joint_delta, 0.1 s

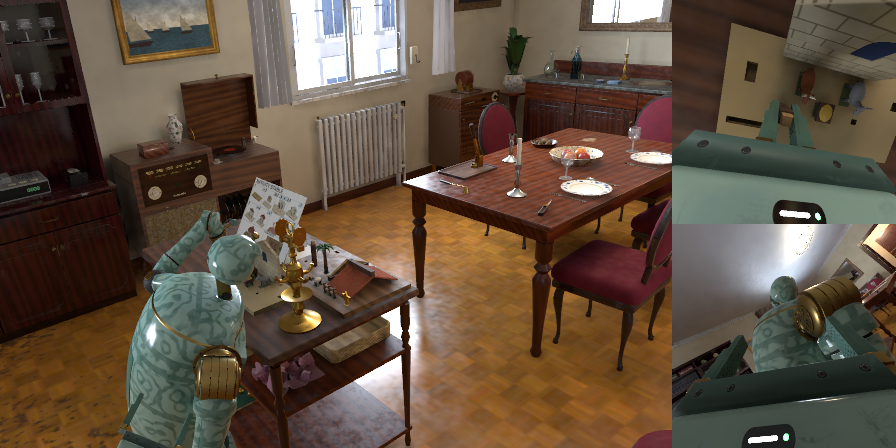R joints 11 5 132 124 -35 129 -9, 47 -318 951, 48 72 51, 84 -20 -51, 110. L joints 131 142 -70 117 -132 125 -43, 221 625 857, 33 16 -93, 45 -89 1, 15. Torso joints 78. Base. Camera 294 -1429 1814, 15 91 -38, 98 -19 -7

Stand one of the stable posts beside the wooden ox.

L500500499500500500500514 B500500500
